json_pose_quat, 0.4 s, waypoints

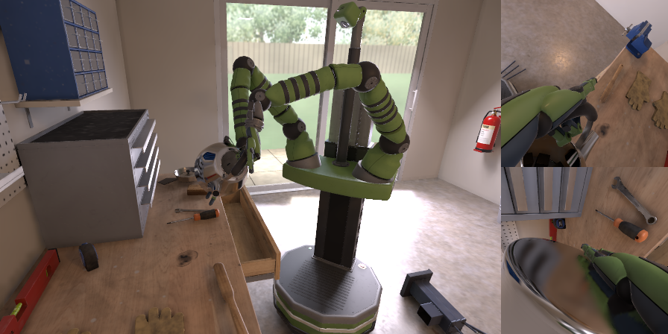R 660 -224 216, 78 59 20, 48 -37 -79, 31, tips 62 122 85, 27 162 112, 4 174 119. L 724 -182 269, 64 -51 -58, -1 -76 65, 0, tips 77 -110 91, 22 -38 68, 5 -40 63. Camera 1409 325 584, -80 -49 -35, -53 85 1
{"right": {"position": [0.660, -0.224, 0.216], "rotation": [0.555, -0.624, 0.093, -0.541], "gripper": 0.031, "thumb": [0.062, 0.122, 0.085], "index": [0.027, 0.162, 0.112], "middle": [0.004, 0.174, 0.119]}, "left": {"position": [0.724, -0.182, 0.269], "rotation": [0.330, 0.881, 0.114, 0.318], "gripper": 0.000, "thumb": [0.077, -0.110, 0.091], "index": [0.022, -0.038, 0.068], "middle": [0.005, -0.040, 0.063]}}

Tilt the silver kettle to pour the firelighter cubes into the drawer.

{"right": {"position": [0.651, -0.220, 0.209], "rotation": [0.493, -0.755, 0.019, -0.431], "gripper": 0.032, "thumb": [0.063, 0.122, 0.085]}, "left": {"position": [0.703, -0.171, 0.233], "rotation": [0.392, 0.842, 0.265, 0.260], "thumb": [0.073, -0.112, 0.091], "index": [0.022, -0.039, 0.065], "middle": [0.005, -0.043, 0.060]}}
